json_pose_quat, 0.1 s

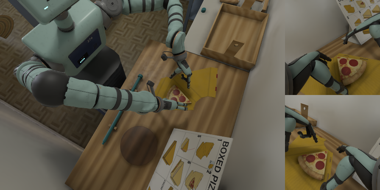R 598 43 885, -13 39 -91, 94 33 1, 81, tips 12 -31 89, 18 110 90, 4 111 91. L 577 159 887, 2 -41 -91, -100 -2 -1, 61, tips 13 10 103, 13 -89 104, 5 -37 62. Base. Camera 661 -183 1548, -27 25 -93, 80 59 -8
{"right": {"position": [0.598, 0.043, 0.885], "rotation": [0.167, -0.563, -0.800, -0.125], "gripper": 0.081, "thumb": [0.012, -0.031, 0.089], "index": [0.018, 0.110, 0.090], "middle": [0.004, 0.111, 0.091]}, "left": {"position": [0.577, 0.159, 0.887], "rotation": [0.143, 0.696, -0.687, 0.153], "gripper": 0.061, "thumb": [0.013, 0.010, 0.103], "index": [0.013, -0.089, 0.104], "middle": [0.005, -0.037, 0.062]}, "base": [0.000, 0.000, 0.000]}

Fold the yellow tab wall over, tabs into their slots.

{"right": {"thumb": [0.013, -0.031, 0.089]}, "left": {"position": [0.582, 0.169, 0.885], "rotation": [0.132, 0.691, -0.696, 0.144], "gripper": 0.059, "thumb": [0.013, 0.006, 0.104], "index": [0.013, -0.086, 0.104]}}
